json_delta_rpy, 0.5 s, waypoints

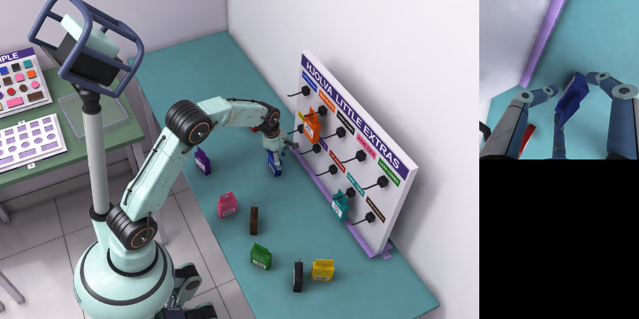R 556 142 904, 27 0 -96, -96 1 -27, 63, tips 0 -10 147, 47 27 146, -47 27 146. Base. Camera -35 -839 2231, 26 59 -76, 91 -42 -2

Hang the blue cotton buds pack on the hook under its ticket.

{"arm": {"position": {"x": 1.3, "y": -0.3, "z": -2.6}, "rotation": {"roll": 0.0, "pitch": -0.1, "yaw": 0.0}, "grip": 0.31, "index": {"index_x": -15.0, "index_y": -9.0, "index_z": 0.0}, "middle": {"middle_x": 15.0, "middle_y": -9.0, "middle_z": 0.0}}}
